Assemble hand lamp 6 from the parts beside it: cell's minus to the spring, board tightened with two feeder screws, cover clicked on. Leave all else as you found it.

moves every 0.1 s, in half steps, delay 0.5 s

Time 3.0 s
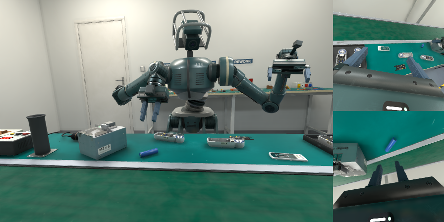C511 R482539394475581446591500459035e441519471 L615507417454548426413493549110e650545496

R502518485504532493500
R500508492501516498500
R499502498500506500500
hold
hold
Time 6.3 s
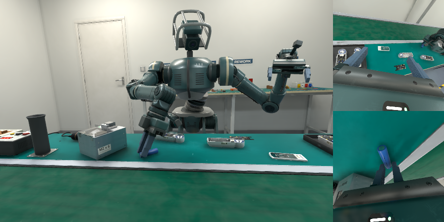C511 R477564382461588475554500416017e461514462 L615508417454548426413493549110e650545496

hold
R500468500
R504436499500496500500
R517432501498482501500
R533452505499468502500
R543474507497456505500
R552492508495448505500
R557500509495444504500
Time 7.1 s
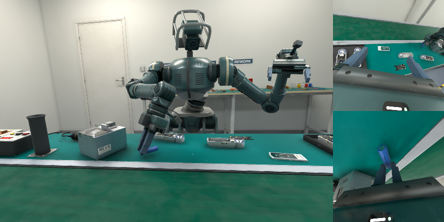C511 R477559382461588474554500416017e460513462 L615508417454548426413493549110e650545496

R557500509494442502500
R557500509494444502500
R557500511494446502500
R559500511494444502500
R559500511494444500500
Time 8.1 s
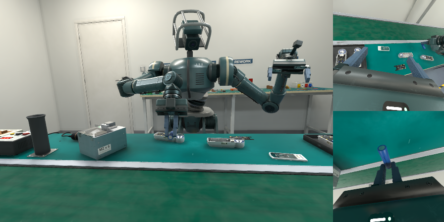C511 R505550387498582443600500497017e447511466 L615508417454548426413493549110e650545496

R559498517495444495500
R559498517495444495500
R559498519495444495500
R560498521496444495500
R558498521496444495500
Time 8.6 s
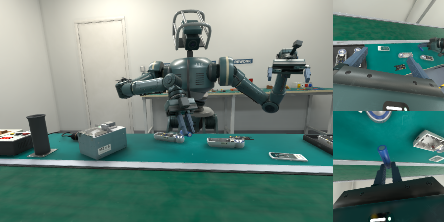C511 R522549392529579446588500548017e446513467 L615508417454548426413493549110e650545496

R556498522496444493500
R554498522496446493500
R545500519496456495500
R533498514497468497500
R517498508499482498500
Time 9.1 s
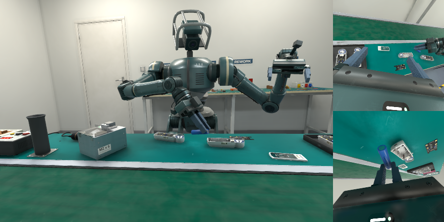C511 R536549396554576463557500582017e449515466 L615508417454548426413493549110e650545496

hold
hold
hold
hold
hold
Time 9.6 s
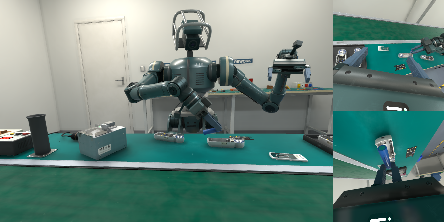C511 R548549401568572487519500598017e459518463 L615508417454548426413493549110e650545496

hold
R518510497501500502500
R538520496501498504500
R541526497499498504500
R528526496
R514528498
R504526499
R500520500
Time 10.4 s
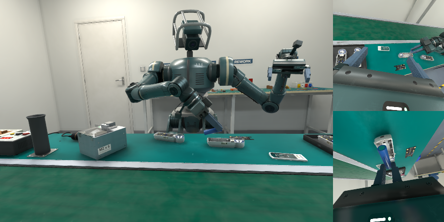C511 R549550401568572487519500598017e460518463 L615507417454548426413493549110e650545496

R498512501
R500506500
R500502500500500500510
hold
hold
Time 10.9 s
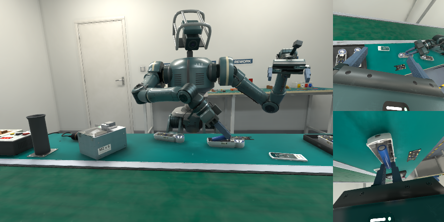C511 R556557400567573487518500598017e467521462 L615508417454548426413493549110e650545496

hold
R500498500
R508492498501500502500
R517486495
R522482496501500502500
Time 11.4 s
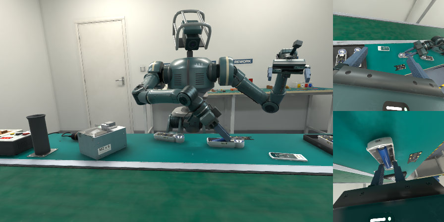C511 R556559400567573487518501598027e467521462 L615508417454548426413493549110e650545496

R520482497
R512488497
R506496498
hold
R500500500500502500495
hold
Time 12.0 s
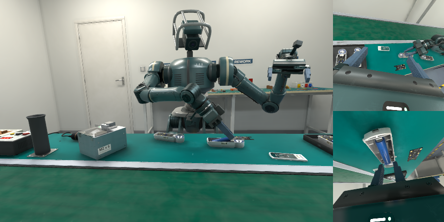C511 R559555400566574488518500598027e471518461 L615508417454548426413493549110e650545496

R500500500500500500495
R500500500
R500500500500500500495
hold
R500500500500500500497
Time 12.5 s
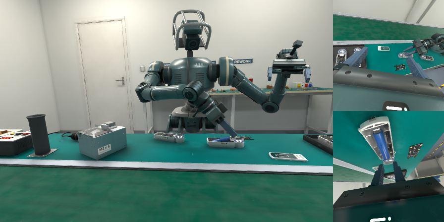C511 R560555399566574487519500598022e472518461 L615508417454548426413493549110e650545496

hold
R500500500500500500497
hold
hold
hold
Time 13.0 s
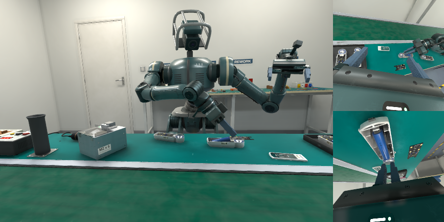C511 R560555399566574487519500598008e472518461 L615508417454548426413493549110e650545496

R498502501
R496506501
R492510502
R492510502
R492510502500498500500
R494512502
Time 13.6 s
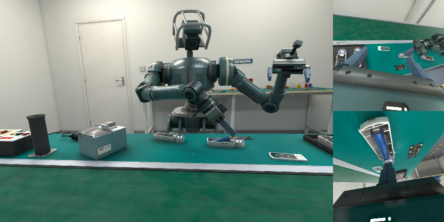C511 R560555399566574487519500598000e472518461 L615508417454548426413493549110e650545496

R494510502
R492510502
hold
hold
R496510499
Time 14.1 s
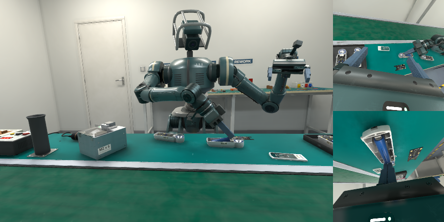C511 R559557400566574488518500598000e470519461 L615508417454548426413493549110e650545496

hold
hold
R492514500
R490516501
hold
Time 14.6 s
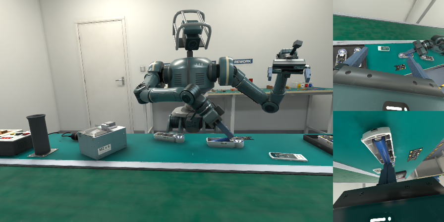C511 R558557400567574487518501598000e470520462 L615508417454548426413493549110e650545496

R498502501
hold
hold
R498498501
R498494501
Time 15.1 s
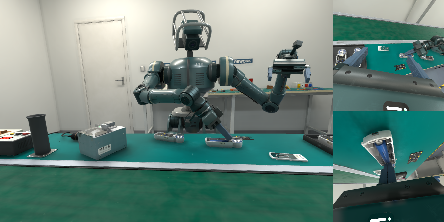C511 R557559400566574488518500598000e469520462 L615508417454548426413493549110e650545496

R496490501
R494488502
R490494501
R488500501
R490508503
R494512502
R496512501
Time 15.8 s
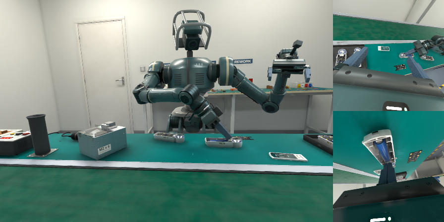C511 R556557400566574488518500598000e468520462 L615508417454548426413493549110e650545496

R498512501
R498514501
R498514501
R498510501
hold
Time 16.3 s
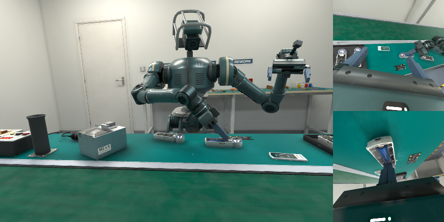C511 R554558401566574488518500598000e466521462 L615507417454548426413493549110e650545496

hold
R499476502
R504448507503500503540
R530446533502498508540
R553470564502494514540
R564490580502492516532
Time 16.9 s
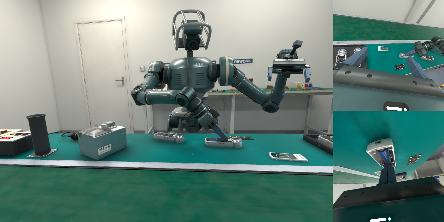C511 R554560401566574487518501598000e466521463 L615508417454548426413493549110e650545496

R561500578502494516500
R542512555501496512500
R522518525
R508514508
hold
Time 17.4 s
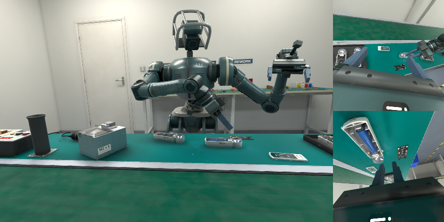C511 R563550413560580491515500599031e468514460 L615508417454548426413493549110e650545496

R500500500
hold
hold
hold
hold
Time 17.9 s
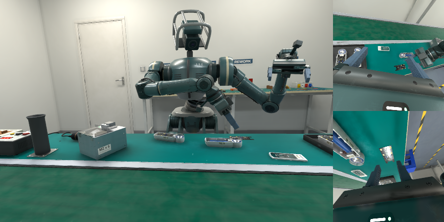C511 R570553420556583493513500599045e472513460 L615508417454548426413493549110e650545496

R514520498
R530538496501498502500
R534544497
R526538497
R516528498
R510522499
R504514501
R500508500
